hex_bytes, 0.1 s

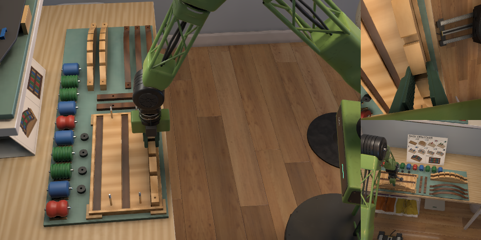R -74 1140 955, 0 100 0, 100 0 9, 22. Base. Camera 2001, 1 73 68, 100 -1 0

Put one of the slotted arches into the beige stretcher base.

7FF800809800800800A7B800800800
